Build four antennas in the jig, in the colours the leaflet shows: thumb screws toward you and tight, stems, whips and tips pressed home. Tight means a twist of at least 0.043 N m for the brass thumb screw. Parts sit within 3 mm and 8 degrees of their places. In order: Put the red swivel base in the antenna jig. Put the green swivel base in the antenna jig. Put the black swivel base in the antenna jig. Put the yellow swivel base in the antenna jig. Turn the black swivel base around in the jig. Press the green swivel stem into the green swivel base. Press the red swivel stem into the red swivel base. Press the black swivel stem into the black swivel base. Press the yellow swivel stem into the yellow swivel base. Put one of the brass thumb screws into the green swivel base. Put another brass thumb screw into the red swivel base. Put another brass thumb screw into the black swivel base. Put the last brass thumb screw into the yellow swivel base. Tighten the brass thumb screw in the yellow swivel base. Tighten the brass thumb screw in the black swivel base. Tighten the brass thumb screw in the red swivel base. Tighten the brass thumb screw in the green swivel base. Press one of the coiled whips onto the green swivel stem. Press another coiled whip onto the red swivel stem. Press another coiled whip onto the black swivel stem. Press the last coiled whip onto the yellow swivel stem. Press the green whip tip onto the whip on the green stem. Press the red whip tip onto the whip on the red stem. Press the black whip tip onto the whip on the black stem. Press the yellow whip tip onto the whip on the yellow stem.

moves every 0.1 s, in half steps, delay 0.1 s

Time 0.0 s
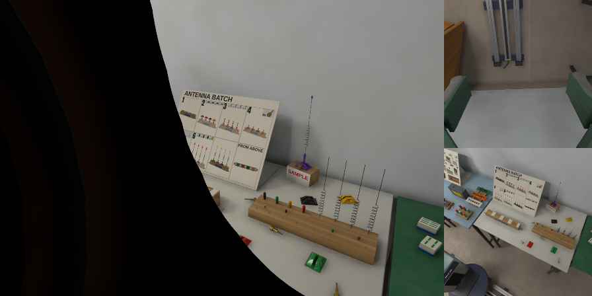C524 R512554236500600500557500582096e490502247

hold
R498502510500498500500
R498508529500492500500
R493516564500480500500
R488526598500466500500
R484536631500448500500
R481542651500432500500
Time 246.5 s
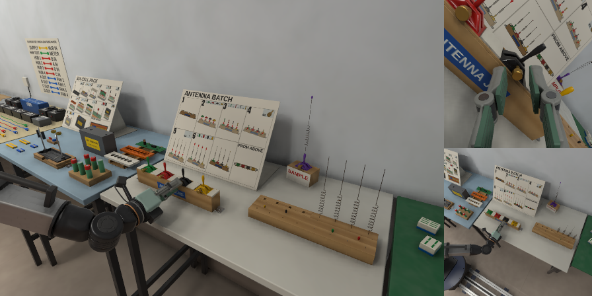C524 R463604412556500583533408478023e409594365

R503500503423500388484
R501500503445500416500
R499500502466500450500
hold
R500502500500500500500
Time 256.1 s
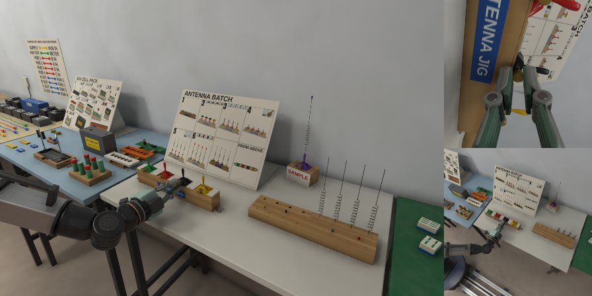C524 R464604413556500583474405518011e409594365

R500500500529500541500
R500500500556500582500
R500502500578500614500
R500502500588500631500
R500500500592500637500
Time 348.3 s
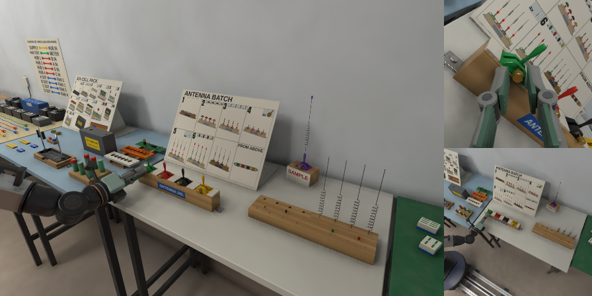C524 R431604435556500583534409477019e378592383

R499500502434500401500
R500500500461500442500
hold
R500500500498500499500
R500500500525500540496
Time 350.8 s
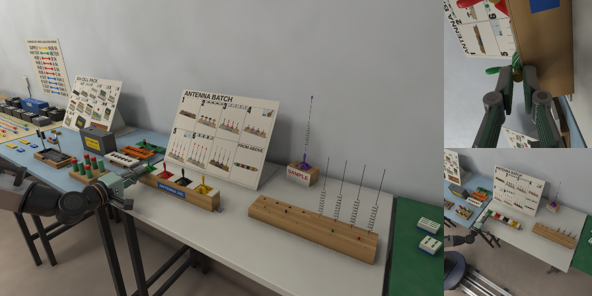C524 R431604435556500583483598511010e378592383

hold
R500500500500500500510
R500500500500500500509
hold
hold
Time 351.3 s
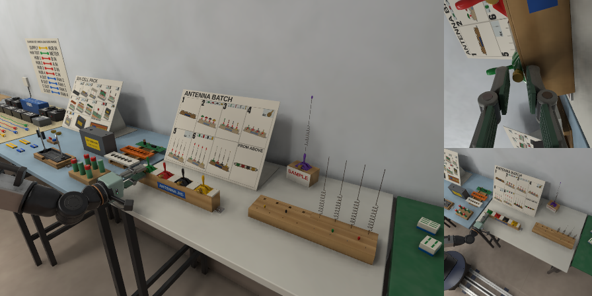C524 R431604435556500583482598512020e378592383

R500500500496500494500
R500500500474500462500
R500500500448500424500
R500500500428500392500
R500500500417500377500
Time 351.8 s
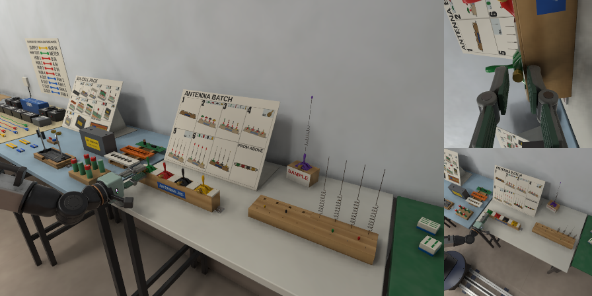C524 R431604435556500583504600497019e378592383

R500500500413500371500
R500500500411500371500
R500500500411500371500
R500500500412500369500
R500500500410500368500
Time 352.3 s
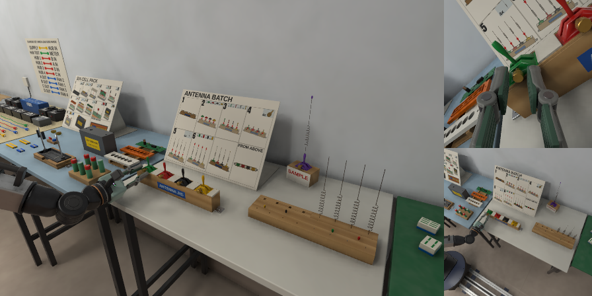C524 R431604435556500583568557454019e378592383

R500500500410500368500
R500500500410500368500
R499500502411500371500
R500500500411500371500
R500500500411500371500
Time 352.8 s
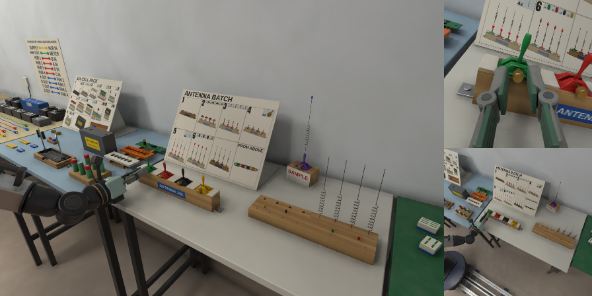C524 R431604435556500583571448452019e378592383

R500500500410500368500
R500500500414500374488
R500500500438500407500
R500500500464500445500
hold
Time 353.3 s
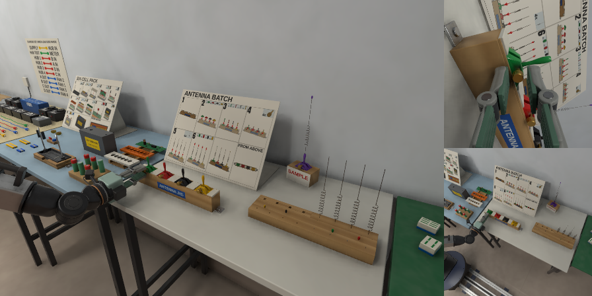C524 R431604435556500583510401493016e378592383

hold
hold
R500500500503500508496
R500500500526500543500
R500500500554500581500
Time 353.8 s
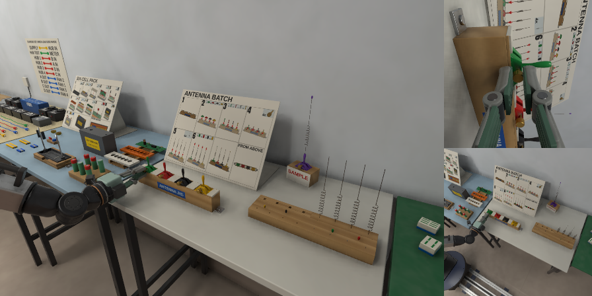C524 R431604435556500583502400499010e378592383

R500500500578500614500
R500500500589500629500
R500500500593500635500
R500500500594500638500
R500500500595500640500
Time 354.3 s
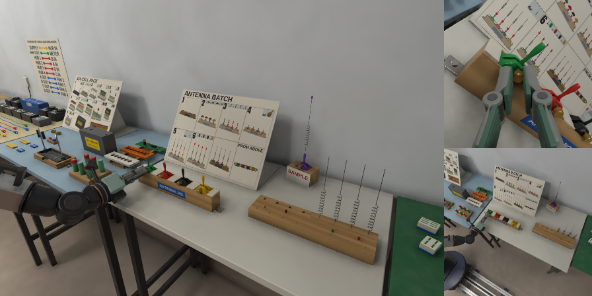C524 R431604435556500583566440455010e378592383

R498500499595500640500
R498500499595500640500
R500500500595500640500
R500500500595500640500
R500500500595500640500
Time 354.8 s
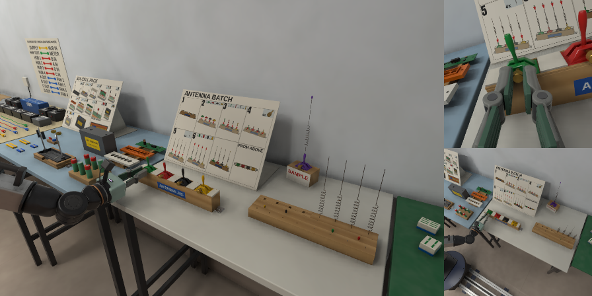C524 R431604435556500583577536447010e378592383

R500500500595500640500
R498500499590500632510
R498500499567500597509
R498500499539500558500
R500500500
